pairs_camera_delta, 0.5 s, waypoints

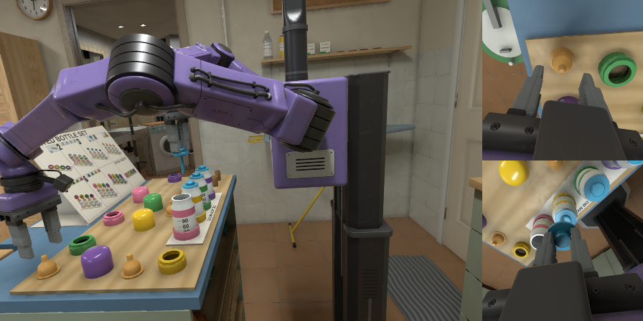R -163 -37 734, 9 97 24, 63 -24 74, 22. L -415 174 574, 8 97 23, 32 -25 91, 50. Base. Camera 344, -8 -97 -23

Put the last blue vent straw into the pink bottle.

R: position x=+10 y=+39 z=-82 rotation rx=-0.5 ry=+0.0 rz=+0.3 grip=-22 | L: position x=+0 y=+0 z=+0 | base forward=+0 left=+0 turn_left=+0.0
